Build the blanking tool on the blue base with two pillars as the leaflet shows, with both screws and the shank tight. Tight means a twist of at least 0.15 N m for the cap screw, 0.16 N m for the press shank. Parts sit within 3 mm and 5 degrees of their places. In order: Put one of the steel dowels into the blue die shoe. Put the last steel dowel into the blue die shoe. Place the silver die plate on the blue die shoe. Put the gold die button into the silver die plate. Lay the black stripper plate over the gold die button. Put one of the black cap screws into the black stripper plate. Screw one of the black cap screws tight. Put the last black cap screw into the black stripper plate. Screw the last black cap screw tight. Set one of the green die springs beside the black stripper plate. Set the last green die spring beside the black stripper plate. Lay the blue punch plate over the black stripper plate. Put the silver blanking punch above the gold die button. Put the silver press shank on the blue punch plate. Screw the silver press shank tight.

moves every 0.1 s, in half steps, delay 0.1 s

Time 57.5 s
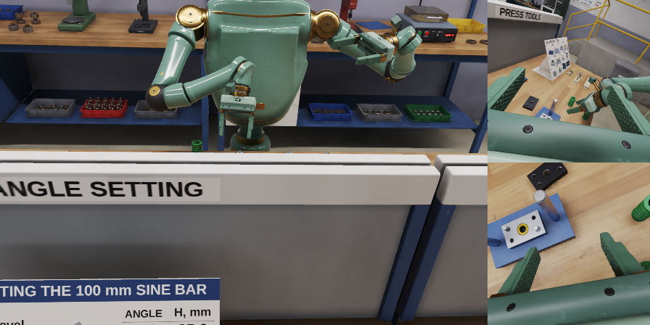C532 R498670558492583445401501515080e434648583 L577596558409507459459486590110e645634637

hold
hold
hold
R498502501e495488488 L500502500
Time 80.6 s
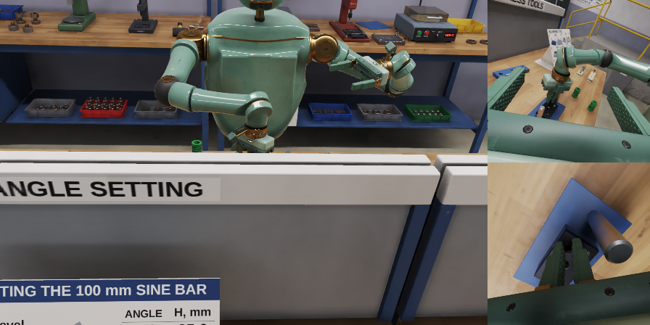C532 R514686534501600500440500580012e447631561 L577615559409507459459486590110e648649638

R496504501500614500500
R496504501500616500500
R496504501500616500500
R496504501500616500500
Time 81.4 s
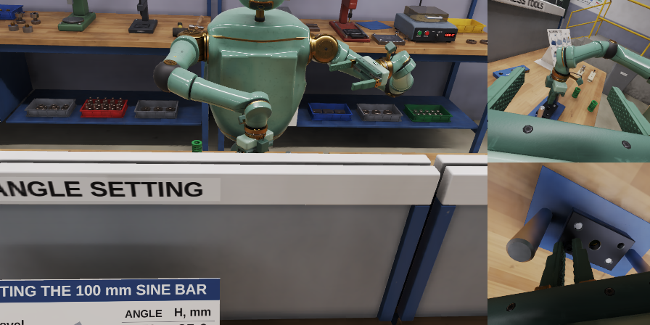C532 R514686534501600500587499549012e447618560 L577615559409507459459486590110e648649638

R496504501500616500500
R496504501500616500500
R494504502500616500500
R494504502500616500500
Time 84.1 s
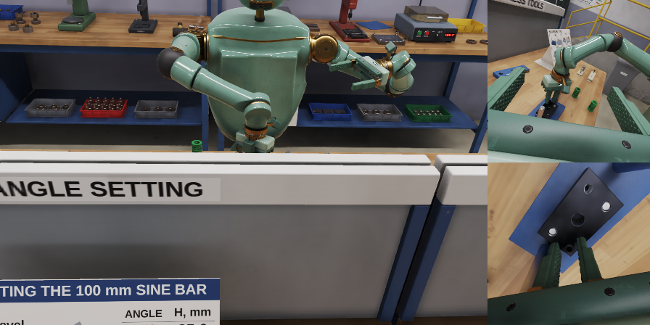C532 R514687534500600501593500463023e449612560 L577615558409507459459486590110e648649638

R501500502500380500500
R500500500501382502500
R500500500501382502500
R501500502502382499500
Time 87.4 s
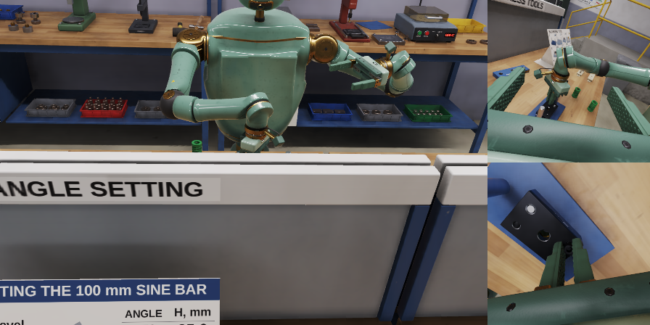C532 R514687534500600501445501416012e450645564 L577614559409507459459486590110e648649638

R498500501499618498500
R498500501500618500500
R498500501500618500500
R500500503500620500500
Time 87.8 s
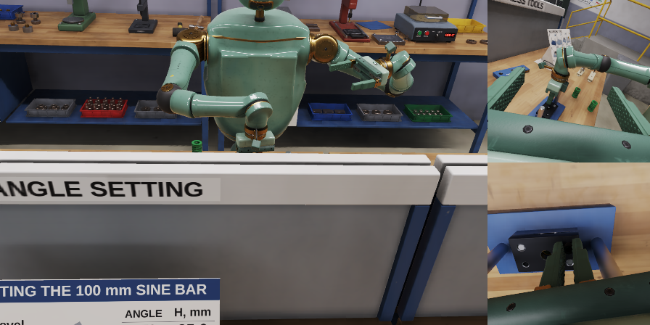C532 R514687534501600501400501501012e447638562 L577615558409507459459486590110e648649638

R500500503500618500500
R500500503500616500500
R500500503500618500500
R500500503500618500500
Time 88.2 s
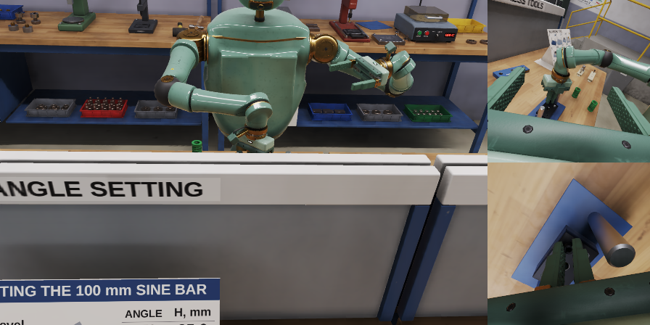C532 R514687534500600501438500579012e447631561 L577615558409507459459486590110e648649638

R500500500500618500500
R500500500500618500500
R500500500499618498500
R500500500499618498500
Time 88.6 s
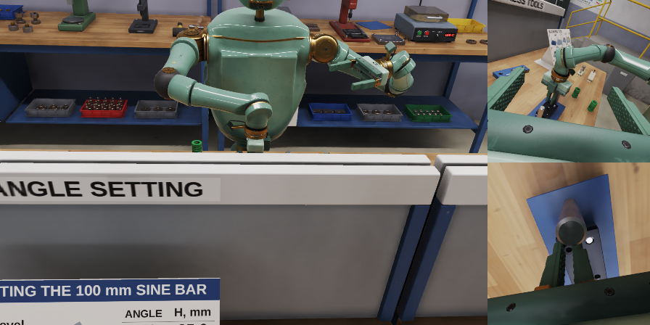C532 R514687534500600501522499597012e447624560 L577615559409507459459486590110e648649638

R500500500500618500500
R500500500500618500500
R499500498498618501500
R497500500498618501500
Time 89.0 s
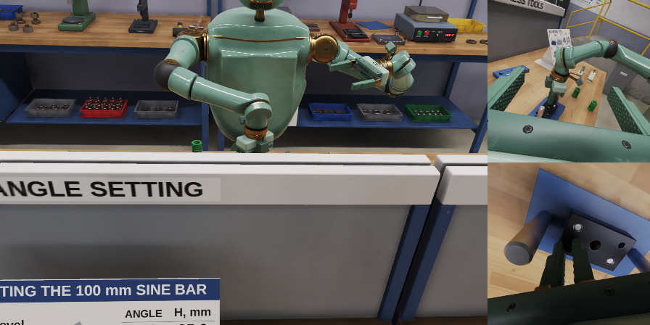C532 R514687534500600501590499545012e448617560 L577615559409507459459486590110e648649638

R497500500497618500500
R497500500497618500500
R497500500498618501500
R496500498500618500500
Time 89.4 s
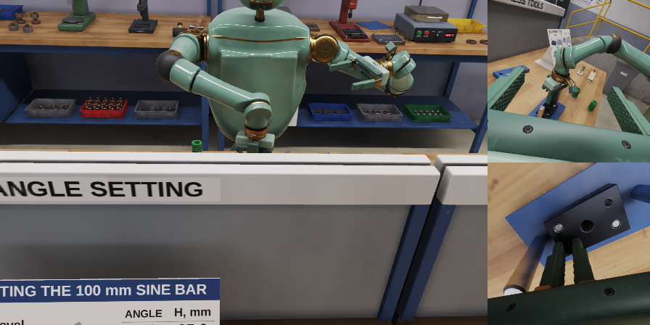C532 R514687534501600501591500458012e450610560 L577615559409507459459486590110e648649638

R496500498500588500500
R496500498498540501500
R494500500498508501500
hold
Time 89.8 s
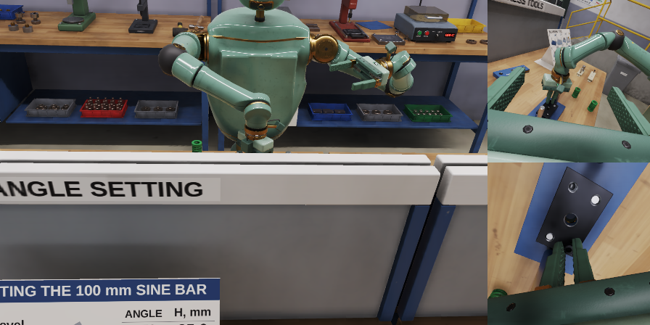C532 R515687534501600501567500426012e451607561 L577615559409507459459486590110e648649638

R498500501500500500500
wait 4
R498500501500500500500
hold
hold
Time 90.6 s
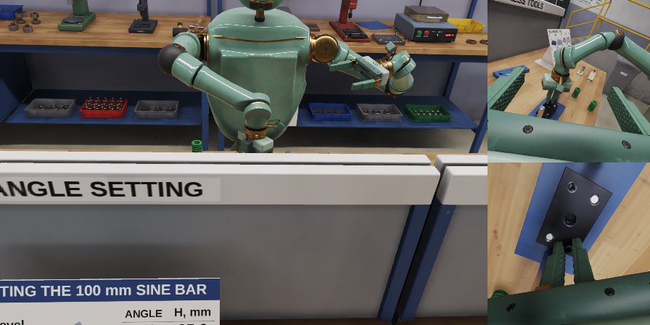C532 R515687534501600501567500425012e451607561 L577615558409507459459486590110e648649638

hold
R498500501500500500510
hold
R500498500
hold
R500498500498482501500
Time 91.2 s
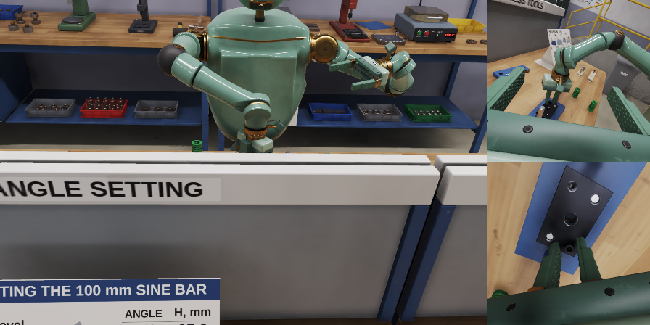C532 R514687534501600501566500425022e451607561 L577615558409507459459486590110e648649638

R498500501498438501500
R496502501501398502500
R497502500501382502500
R500500500500380500500
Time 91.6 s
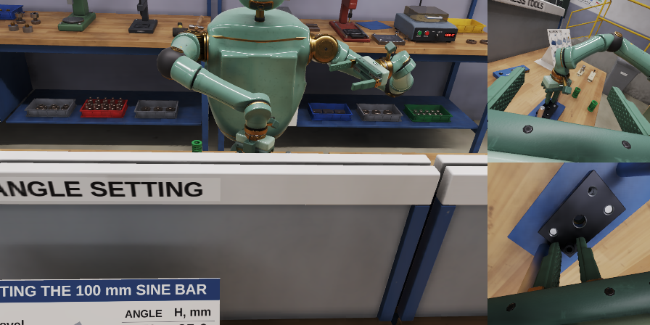C532 R514687534500600501595500470022e449613560 L577615559409507459459486590110e648649638

R501500502500382500500
R501500502500380500500
R501500502501380502500
R500498500501380502500
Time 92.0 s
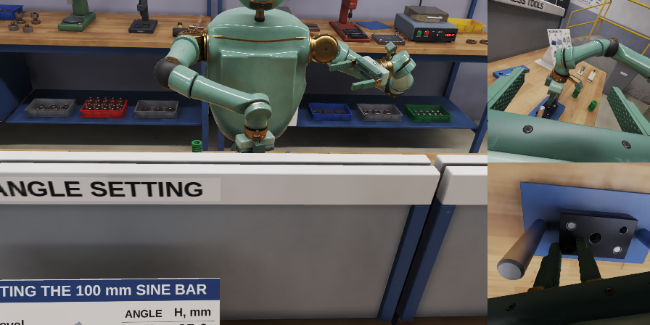C532 R514687534501600501583499555022e448620560 L577615558409507459459486590110e648649638

R500498500500380500500
R498500501500380500500
R500500503500382500500
R501500502500382500500
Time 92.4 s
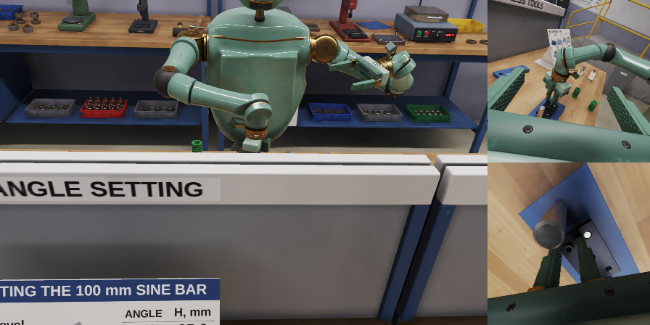C532 R514687534500600501508499600022e447627560 L577615558409507459459486590110e648649638

R501500502500382500500
R500500500501380502500
R500498500498382501500
R501498502500380500500
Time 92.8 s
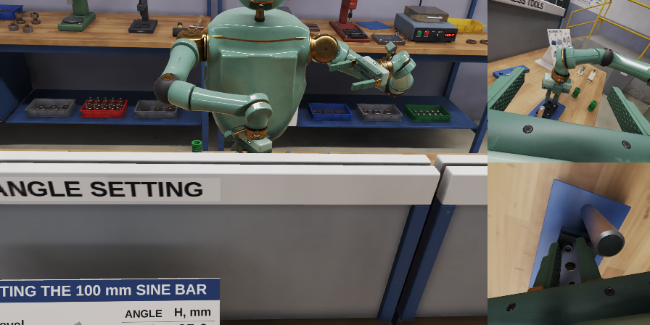C532 R514687534500600501428499569022e447633561 L577615558409507459459486590110e648649638

R501500502500380500500
R500500500500380500500
R498500501500380500500
R498500501498382501500
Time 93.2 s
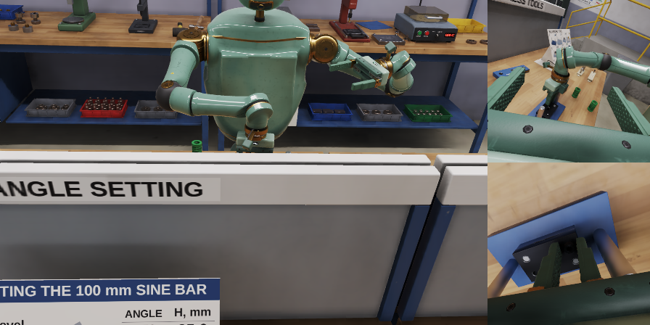C532 R514687534501600501401501487022e448639562 L577615558409507459459486590110e648649638

R500498500498380501500
R501498502500380500500e512532508
R501500502501380502500
R500500500500396500500
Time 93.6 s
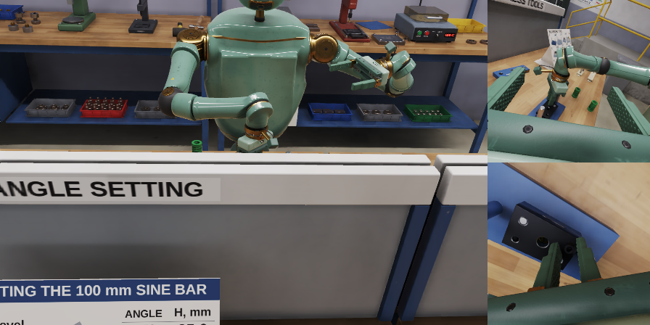C532 R514687534501600501449501414022e450645564 L577615558409507459459486590110e648649638

R500500500500440500500
hold
hold
R498498501500502500478
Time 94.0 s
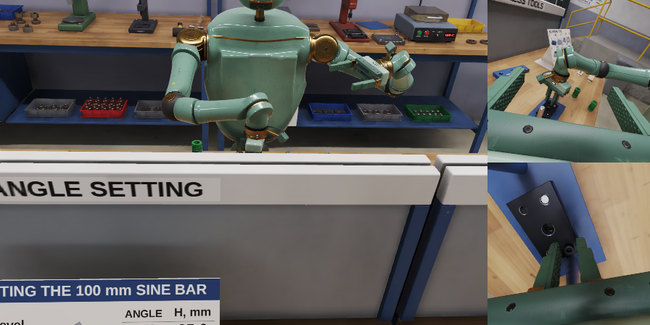C532 R514687534500600501485501401022e450647564 L577615558409507459459486590110e648649638

hold
hold
hold
hold
R498500501500534500500
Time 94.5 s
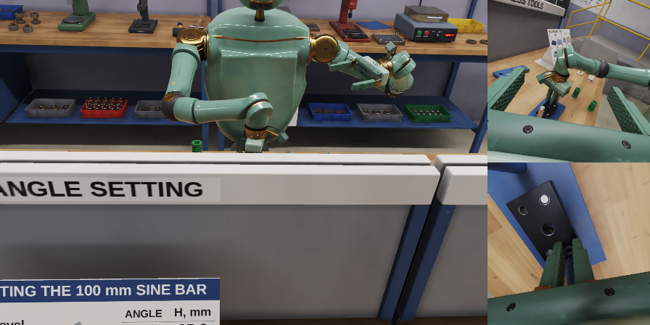C532 R514687534500600501484501401012e450647564 L577615558409507459459486590110e648649638

R498500501500584500500
R498500501500612500500
R500500503500620500500e494476492
R500500503500620500500
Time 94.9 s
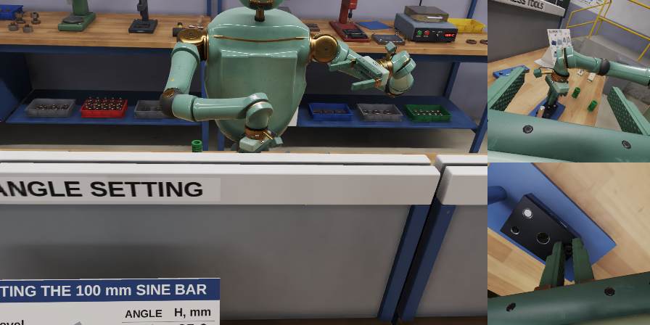C532 R514687534500600501430501429012e449642563 L577615558409507459459486590110e648649638

R500500503500620500500
R500500503500620500500
R500500503500620500500
R500500503500618500500
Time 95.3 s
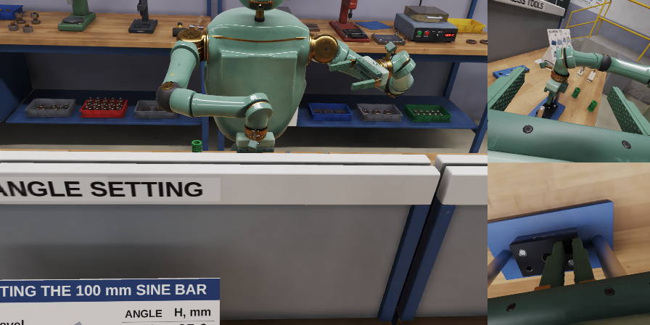C532 R514687534500600501401500512012e447635561 L577615558409507459459486590110e648649638

R500500503500618500500
R501500504500620500500
R501500504500618500500
R500500503500620500500
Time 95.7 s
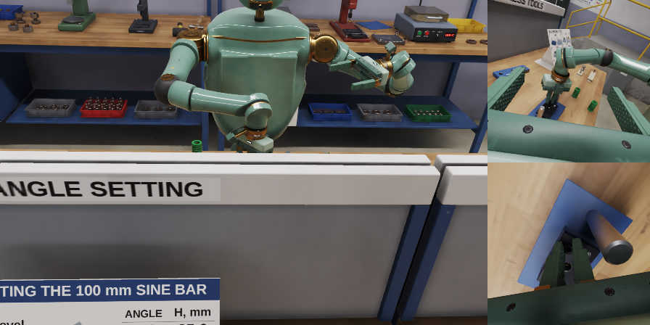C532 R514687534500600501447500585012e447629560 L577615558409507459459486590110e648649638

R501500502500620500500
R501500502500618500500
R501500502499620498500
R501500502499620498500
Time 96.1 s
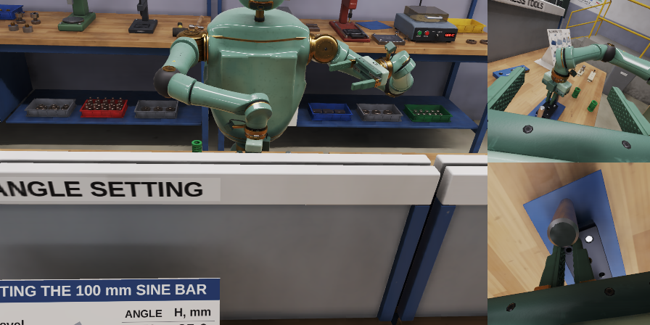C532 R514687534500600501533499594012e447622560 L577615559409507459459486590110e648649638

R500500500500620500500
R500500500500620500500
R500500500498620501500
R500500500498620501500
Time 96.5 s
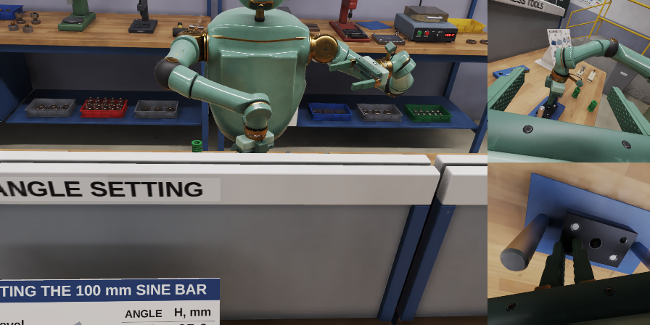C532 R514687534500600501594499533012e449615560 L577615559409507459459486590110e648649638

R497500500497620500500
R497500500497618500500
R497500500500616500500
R497500500500584500500
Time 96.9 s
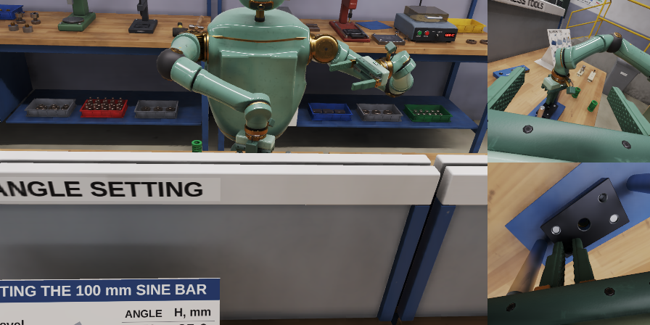C532 R515687534501600501585500447012e451608561 L577615559409507459459486590110e648649638

R497500500498536501500
hold
hold
R498500501500500500500
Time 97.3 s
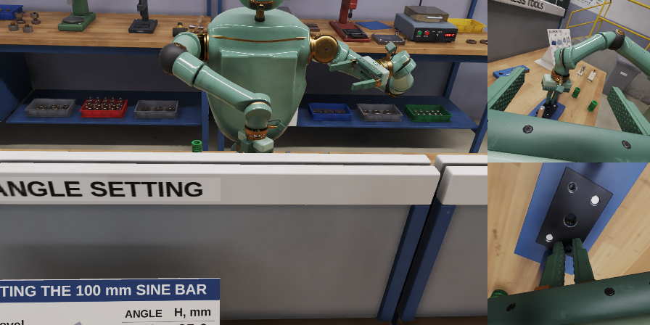C532 R515687534501600501567500426012e452607561 L577615559409507459459486590110e648649638

hold
hold
hold
hold
R498500501500498500510
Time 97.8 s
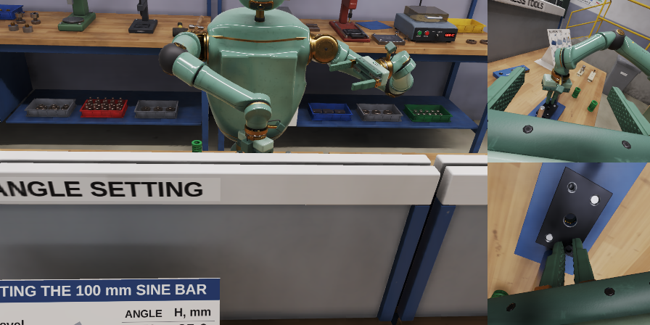C532 R515687534501600501566500425012e452607561 L577615558409507459459486590110e648649638

hold
hold
hold
R500498500500472500500
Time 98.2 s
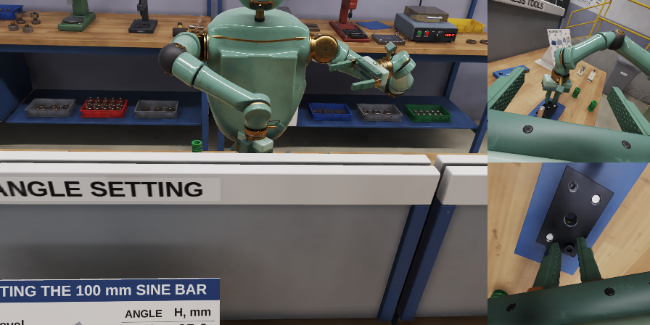C532 R514687534501600501567500426022e452607561 L577615558409507459459486590110e648649638

R497498500500424500500
R494500500500392500500
R496502501500380500500
R498502501501380502500
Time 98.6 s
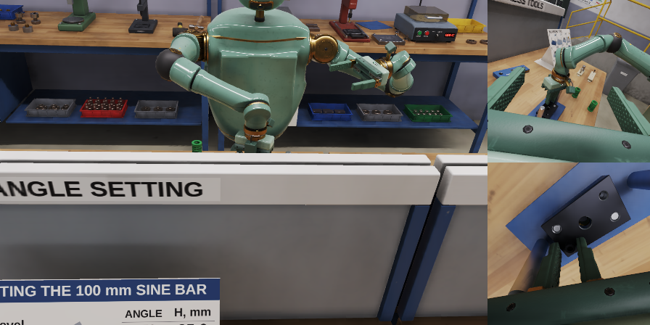C532 R514687534501600501599499487022e449613560 L577615558409507459459486590110e648649638

R500500500501380502500
R500500500500382500500
R500500500500380500500
R501498502500382500500
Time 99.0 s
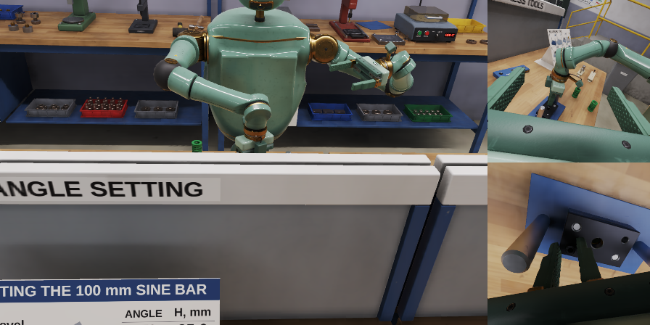C532 R514687534500600501572499570022e447620560 L577615558409507459459486590110e648649638

R501498502500382500500
R500500500500380500500
R500500500500380500500
R498500501500380500500
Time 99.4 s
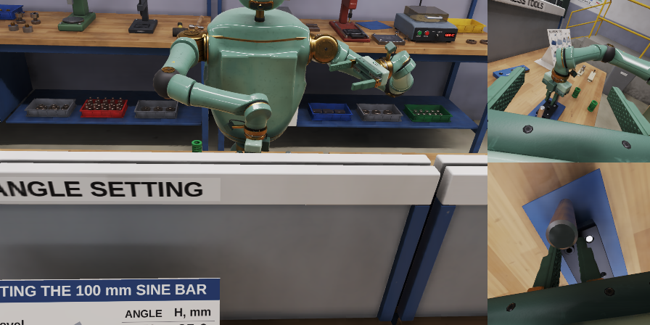C532 R514687534501600501491499600022e446627560 L577615558409507459459486590110e648649638

R500500503498382501500
R501500502498380501500
R501498502501380502500
R500500500501382502500
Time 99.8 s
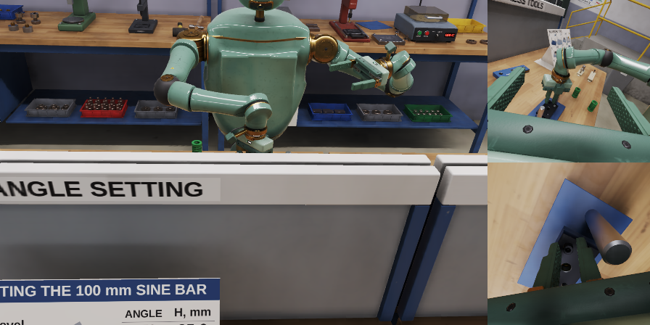C532 R514687534500600501416500554022e447633561 L577615558409507459459486590110e648649638

R500500500500382500500
R500498500500382500500
R501498502500380500500
R501500502500380500500
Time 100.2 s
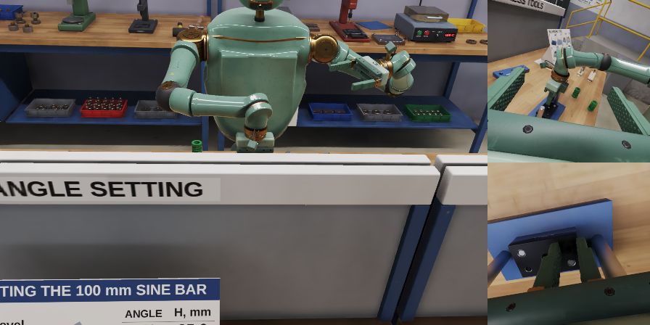C532 R514687534500600501405501468022e448639562 L577615558409507459459486590110e648649638

R500500500500382500500
R498500501500382500500
R498500501500382500500e509534511
R500498500500408500500
